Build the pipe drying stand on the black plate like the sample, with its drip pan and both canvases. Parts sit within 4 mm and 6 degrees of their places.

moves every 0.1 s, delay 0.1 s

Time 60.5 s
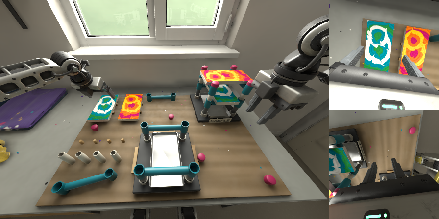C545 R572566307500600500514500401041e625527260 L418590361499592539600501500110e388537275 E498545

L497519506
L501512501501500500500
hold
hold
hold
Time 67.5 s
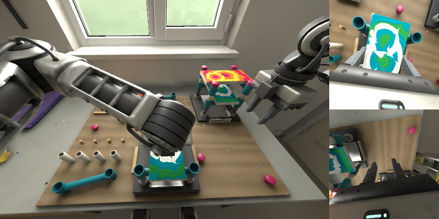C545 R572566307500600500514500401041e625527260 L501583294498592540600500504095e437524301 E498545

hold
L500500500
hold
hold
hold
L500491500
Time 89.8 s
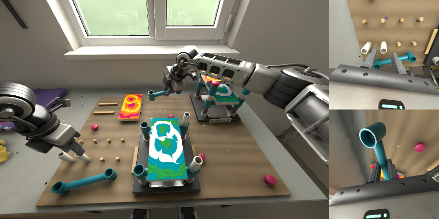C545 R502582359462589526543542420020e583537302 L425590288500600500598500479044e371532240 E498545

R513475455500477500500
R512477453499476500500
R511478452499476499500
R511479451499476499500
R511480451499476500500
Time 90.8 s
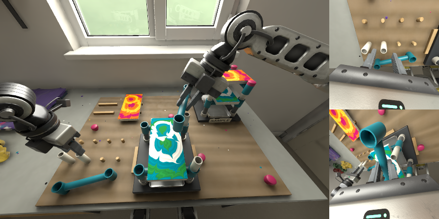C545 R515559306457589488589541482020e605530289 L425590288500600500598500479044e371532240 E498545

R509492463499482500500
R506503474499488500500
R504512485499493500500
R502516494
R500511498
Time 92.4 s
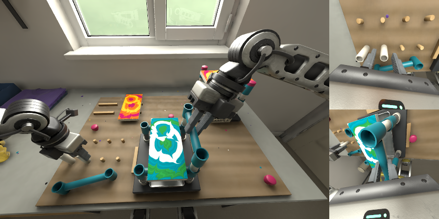C545 R519566291460589478591542503020e608536285 L425603288500600500597500478044e372535241 E498545

L500503501
hold
L500499500501500500460
L500500500500500500460
L500500501500500501468
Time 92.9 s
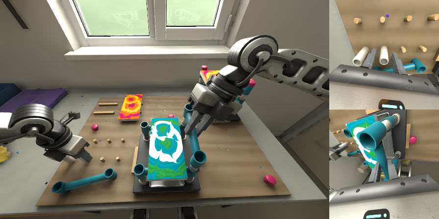C545 R519567291460589478591541504020e608536285 L425604288500600501597500478020e372535241 E498545

hold
hold
L500500500
hold
hold
R500507500499500499517
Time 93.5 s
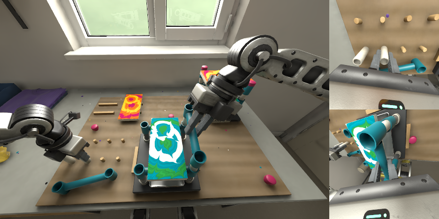C545 R519567291460589478591541504020e608536285 L425604288499600501597501478020e372535241 E498545

hold
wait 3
R500500500
hold
hold
R503492500 L500491500
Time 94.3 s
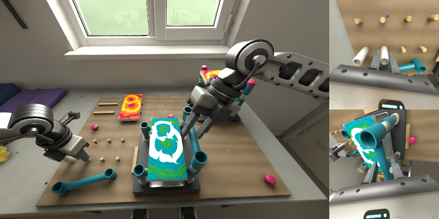C545 R519569291461589477591541504037e608537285 L425604288499600500597501478020e372535241 E498545

R508484500e504488496 L500481500
R514480500499502500500e509486491 L503470501
R517480500498505499500e513492488 L509463503
R515487499492515498500e512496488 L520464508e505492524
R510495499486526497513e513498486 L531470512
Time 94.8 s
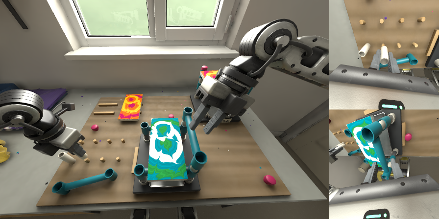C545 R525560291460589477592540496037e613532280 L428589289500600501597501478020e373531245 E498545

R508500499484531497500e513499484 L540475515
R509501499484532497500e515498481 L544477516
R510503498484532497500 L546478516
R510505499484532497500 L546478516500500499500
R509507499484532497500 L545478517
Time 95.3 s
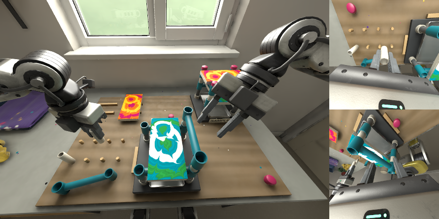C545 R530561290451584477572524435050e620531270 L451575297499600500597501478020e386526273 E498545

R509508499484532497500 L545478517e538484538
R509514499486528497500 L545478516
R509520499489522498500 L544480516
R505529500494512499500 L537489514
R502537500498504499500 L528499510
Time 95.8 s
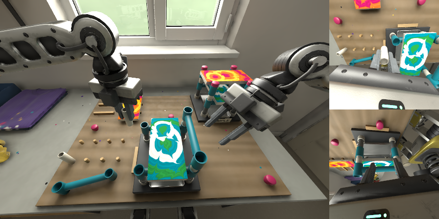C545 R535569290445582483531501405050e625533260 L475564306500600500597500478020e408519291 E498545

R500540500 L516510506
R500539500 L507516503
R500539500 L502512501
R500538500
R500531499
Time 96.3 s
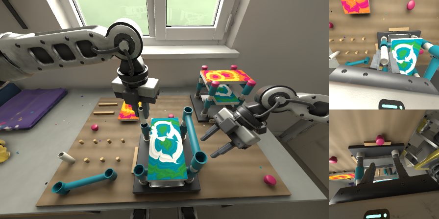C545 R535591290445582483530499405050e625539260 L482569309500600500597500478020e412521293 E498545

R500522500
R500512500
hold
hold
hold
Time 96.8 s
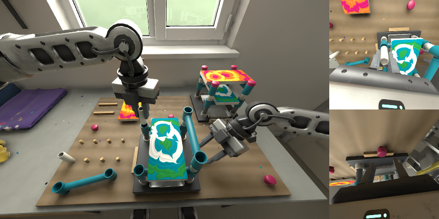C545 R535599290445582483530500405050e624541260 L482569309500600500597500478020e412521293 E498545

L500504499
L500508499499500500500
L500511499
L500512500
L500514500
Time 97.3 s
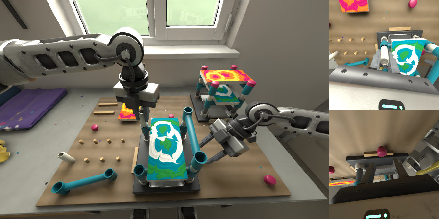C545 R535599290445582483530500405050e624541260 L482573308500600500597500478020e411524294 E498545

L500514500
L500509500
hold
hold
L500502500500500500524
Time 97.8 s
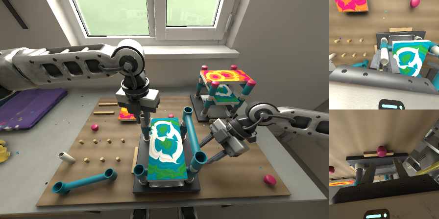C545 R535599290445582483530500405050e624541260 L482577309500600500597500478020e411525294 E498545

hold
hold
hold
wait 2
L500490500
L499479500
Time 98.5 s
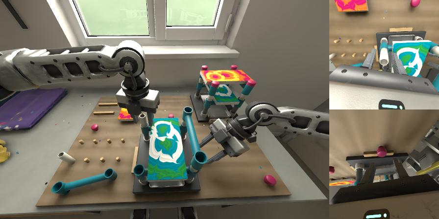C545 R535599290445582483530500405050e624541260 L481576308500600500597500478044e411525294 E498545

L497470498e498483497
L491465497499499500500e492479493
L477471493498495500500
L463483489497492500500
R500500500 L454492487496491500500
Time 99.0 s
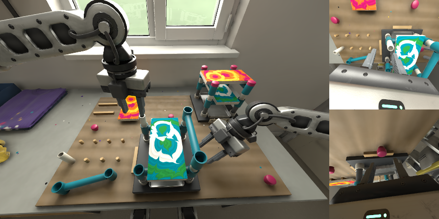C545 R535599290445582483530500405050e624541260 L472561305500600498599499484044e403518288 E498545

L450498485495490500500
L449503484495490500500
L449507485496490500500
L450512485496490501500
L452517485496490501500e472509456
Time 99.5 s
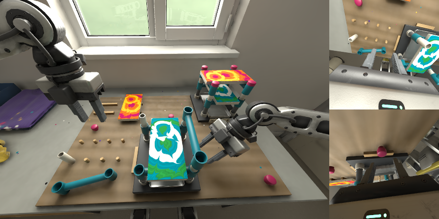C545 R536599290445582483530500405050e624541260 L444563297502599490600498504044e382523266 E498545

L454522486496490500500
L456525487496490500500
L456527487495490500500
L458528488496490500500
L463530489497491501500
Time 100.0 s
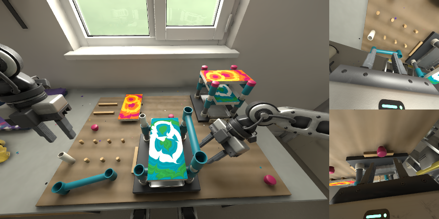C545 R536599290445582483530500405050e624541260 L419577289506598483597499523044e372529242 E498545

L470531491497493501500
L482528495498496500500
L493522498
L499512500
hold
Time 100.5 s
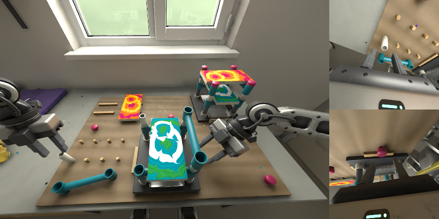C545 R535599290445582483530500405050e624541260 L410590286507598480595499530044e371531235 E498545

L500500500
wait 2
L500508500
L500517500
L500522500
L500523500500500501500
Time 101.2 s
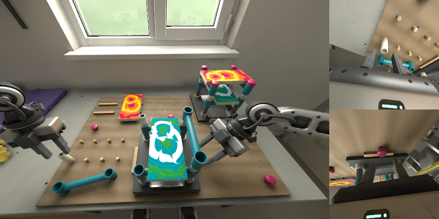C545 R535599290445582483530500405050e624541260 L410595286507598480595500530044e371532236 E498545

L500521500
L500517501
L500510500
L500503500
hold
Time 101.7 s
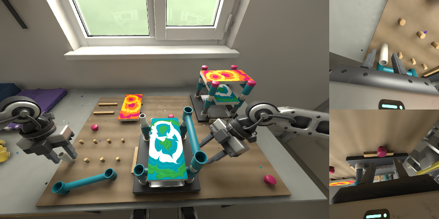C545 R535599290445582483530500405050e624541260 L410604286506598480595501530044e371533237 E498545

L500499500500500500460
L500500500500500500460
L500500500500500500460
L500500500500500500480
hold
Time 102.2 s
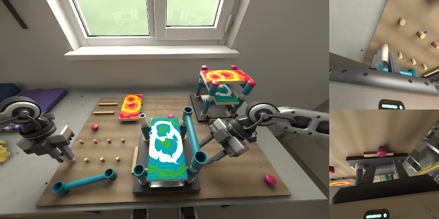C545 R535599290445582483530500405050e624541260 L410604286506598480595501530020e371533237 E498545

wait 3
L500491500
L500481500
L503471499
L507465498500501500500
L515468497500509500500
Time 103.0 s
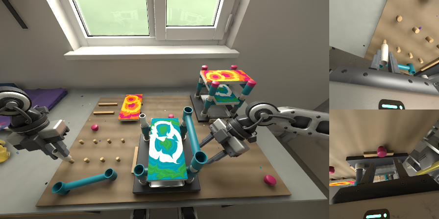C545 R535599290445582483530500405050e624541260 L412592286505598480596500529020e371532236 E498545

L524475494500518500500
Re500500500 L535479492499524500500e504495525
L542481490499527500500
L545483490500528500500
L546483490500529499500
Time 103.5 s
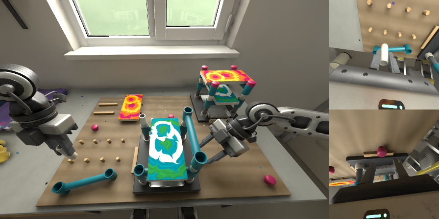C545 R535599290445582483530500405050e624541260 L431580282496598480599501485020e374530251 E498545

L546482490499529499500
L545483489499528500500e530488552
L545483490500528500500e537483551
L546482490500528499500
L546482490499528499500
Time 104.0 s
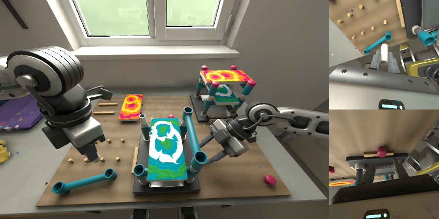C545 R535599290445582483530500405050e624541260 L457570276486598485576501435020e393522280 E498545

L546483491499529499500e555478538
L544484492500529499500e554471528
L541486492500528499500e552477521
L532495493500521500500e541491516
Re500497501 L522505496500512500500e528502511
